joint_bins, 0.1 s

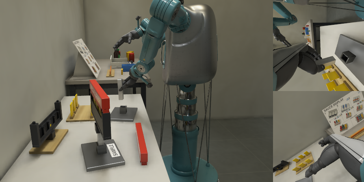R joints 54 22 -57 140 24 -94 133, 399 33 1101, 17 86 -48, 88 -35 -31, 96, tips 15 -12 123, 21 106 124, 4 106 125. L joints -12 103 -44 132 88 24 -89, 328 315 904, 74 4 -67, -7 100 -2, 17, tips 16 -32 124, 21 -64 125, 4 -64 125. Torso joints 337. Base. Camera -3 1486 1216, 21 -94 -26, -98 -21 -1

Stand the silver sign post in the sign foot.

128 128 128 128 128 128 128 255 128 128 128 128 128 128 128 128 128 126 125 125 126 127 131 123 6 128 128 128 128 128 128 128 128 128 128 128 128 128
